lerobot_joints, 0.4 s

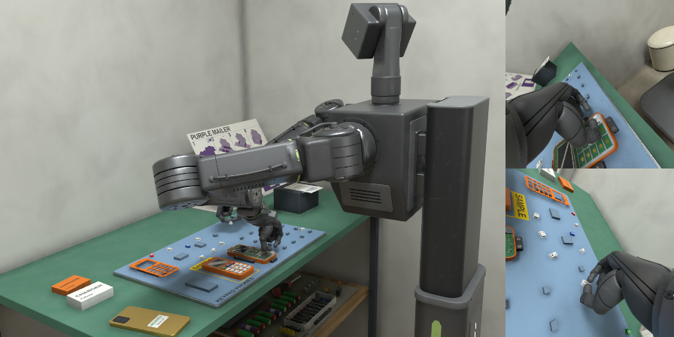R joints 90 31 -111 103 53 -43 55, 525 -23 45, 0 0 -100, 80 60 0, 0, tips 15 30 90, 16 47 92, 5 36 59, -8 34 52, -18 33 47. L joints 84 50 -112 130 74 -36 -8, 329 59 30, 0 0 -100, 0 100 0, 9, tips 15 -24 91, 14 -55 92, 5 -36 62, -8 -34 55, -18 -33 50. Torso joints 729. Base. Camera -352 1107 545, 56 -80 -23, -82 -57 -3
{"right_j1.pos": 89.8, "right_j2.pos": 30.8, "right_j3.pos": -111.0, "right_j4.pos": 103.3, "right_j5.pos": 53.0, "right_j6.pos": -42.9, "right_j7.pos": 55.0, "right_grip.pos": 0, "right_thumb_x.pos": 14.9, "right_thumb_y.pos": 30.3, "right_thumb_z.pos": 90.2, "right_index_x.pos": 15.7, "right_index_y.pos": 47.3, "right_index_z.pos": 91.6, "right_middle_x.pos": 5.2, "right_middle_y.pos": 36.3, "right_middle_z.pos": 58.8, "right_ring_x.pos": -8.4, "right_ring_y.pos": 34.5, "right_ring_z.pos": 52.2, "right_little_x.pos": -17.9, "right_little_y.pos": 33.0, "right_little_z.pos": 47.0, "left_j1.pos": 84.1, "left_j2.pos": 49.6, "left_j3.pos": -112.5, "left_j4.pos": 130.4, "left_j5.pos": 73.9, "left_j6.pos": -35.7, "left_j7.pos": -8.2, "left_grip.pos": 11, "left_thumb_x.pos": 14.6, "left_thumb_y.pos": -24.4, "left_thumb_z.pos": 90.6, "left_index_x.pos": 14.4, "left_index_y.pos": -55.1, "left_index_z.pos": 92.0, "left_middle_x.pos": 5.3, "left_middle_y.pos": -36.3, "left_middle_z.pos": 62.1, "left_ring_x.pos": -8.0, "left_ring_y.pos": -34.3, "left_ring_z.pos": 55.1, "left_little_x.pos": -17.9, "left_little_y.pos": -33.2, "left_little_z.pos": 50.0, "t1.pos": 728.8, "forward.pos": 0.0, "left.pos": 0.0, "turn_left.pos": 0.0}

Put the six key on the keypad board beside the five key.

{"right_j1.pos": 90.7, "right_j2.pos": 31.0, "right_j3.pos": -112.0, "right_j4.pos": 103.3, "right_j5.pos": 56.6, "right_j6.pos": -39.6, "right_j7.pos": 48.4, "right_grip.pos": 0, "right_thumb_x.pos": 15.2, "right_thumb_y.pos": 32.2, "right_thumb_z.pos": 89.2, "right_index_x.pos": 16.2, "right_index_y.pos": 45.1, "right_index_z.pos": 90.7, "right_middle_x.pos": 5.2, "right_middle_y.pos": 36.2, "right_middle_z.pos": 58.7, "right_ring_x.pos": -8.4, "right_ring_y.pos": 34.6, "right_ring_z.pos": 52.1, "right_little_x.pos": -17.7, "right_little_y.pos": 33.0, "right_little_z.pos": 46.8, "left_j1.pos": 86.3, "left_j2.pos": 48.8, "left_j3.pos": -109.2, "left_j4.pos": 118.4, "left_j5.pos": 96.2, "left_j6.pos": -38.3, "left_j7.pos": -31.3, "left_grip.pos": 4, "left_thumb_x.pos": 14.6, "left_thumb_y.pos": -26.9, "left_thumb_z.pos": 90.1, "left_index_x.pos": 14.7, "left_index_y.pos": -51.1, "left_index_z.pos": 91.5, "left_middle_x.pos": 5.3, "left_middle_y.pos": -36.3, "left_middle_z.pos": 61.1, "left_ring_x.pos": -8.0, "left_ring_y.pos": -33.3, "left_ring_z.pos": 55.1, "left_little_x.pos": -17.3, "left_little_y.pos": -33.3, "left_little_z.pos": 49.5, "t1.pos": 728.7, "forward.pos": -0.1, "left.pos": 0.1, "turn_left.pos": 0.0}
